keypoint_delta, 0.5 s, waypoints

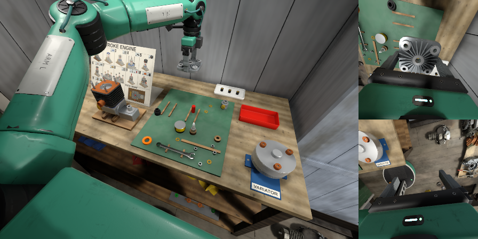R 519 295 80, 0 100 0, 93 0 -37, 110. L 48 304 639, 0 100 0, 37 0 93, 98. Base. Head 22 46. Camera 549, 0 73 69, 100 0 0

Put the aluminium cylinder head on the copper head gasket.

R499500500501500500501499500 L363437470497500492503499507 E500500
